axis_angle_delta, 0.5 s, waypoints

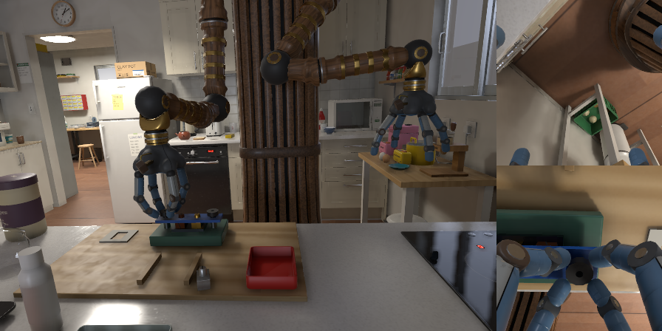R 530 -354 946, 0 0 -100, -73 -68 0, 35, tips 0 -27 179, 28 0 179, 0 27 178, -27 0 178. L 338 381 1044, 0 0 -100, 0 -100 0, 195, tips 0 110 179, 110 0 179, 0 -110 179, -110 0 179. Camera 1289 -91 1231, -97 -4 -22, -3 100 -5

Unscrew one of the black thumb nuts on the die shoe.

right position: 0.0 0.0 -0.2; rotation: 0.01 0.01 -1.00 14.4; gripper: 1.2; thumb: 0.0 0.9 -0.4; index: -1.4 0.0 -0.5; middle: 0.0 -1.3 -0.5; ring: 1.2 0.0 -0.5
left position: 0.1 0.0 0.0; rotation: -0.63 -0.77 -0.06 0.1
